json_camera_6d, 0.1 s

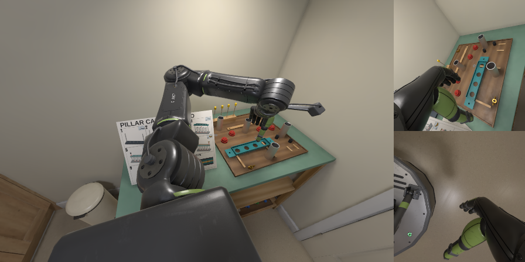R 196 983 381, -74 49 45, 67 61 43, 96, tips 15 -12 123, 21 106 124, 4 106 125, -13 107 122, -28 104 102. L 248 -2 520, 0 74 67, -39 61 -69, 81, tips 15 2 124, 21 -94 126, 4 -95 125, -12 -96 122, -28 -97 106. Base. Head 73 42. Camera 1424, 0 -74 -67
{"right": {"position": [0.196, 0.983, 0.381], "rotation": [0.063, -0.623, 0.779, 0.667, 0.608, 0.432], "gripper": 0.096, "thumb": [0.015, -0.012, 0.123], "index": [0.021, 0.106, 0.124], "middle": [0.004, 0.106, 0.125], "ring": [-0.013, 0.107, 0.122], "little": [-0.028, 0.104, 0.102]}, "left": {"position": [0.248, -0.002, 0.520], "rotation": [0.921, 0.261, -0.289, -0.389, 0.615, -0.686], "gripper": 0.081, "thumb": [0.015, 0.002, 0.124], "index": [0.021, -0.094, 0.126], "middle": [0.004, -0.095, 0.125], "ring": [-0.012, -0.096, 0.122], "little": [-0.028, -0.097, 0.106]}, "base": [0.000, 0.000, 0.000], "head": [1.273, 0.730]}

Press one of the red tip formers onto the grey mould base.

{"right": {"position": [0.196, 0.983, 0.381], "rotation": [0.063, -0.623, 0.779, 0.667, 0.607, 0.431], "gripper": 0.096, "thumb": [0.015, -0.012, 0.123], "index": [0.021, 0.106, 0.124], "middle": [0.004, 0.106, 0.125], "ring": [-0.013, 0.107, 0.122], "little": [-0.028, 0.104, 0.102]}, "left": {"position": [0.233, -0.001, 0.571], "rotation": [0.975, 0.144, -0.171, -0.223, 0.651, -0.725], "gripper": 0.061, "thumb": [0.015, -0.010, 0.124], "index": [0.021, -0.083, 0.126], "middle": [0.004, -0.083, 0.125], "ring": [-0.012, -0.084, 0.122], "little": [-0.027, -0.088, 0.109]}, "base": [0.000, 0.000, 0.000], "head": [1.272, 0.730]}
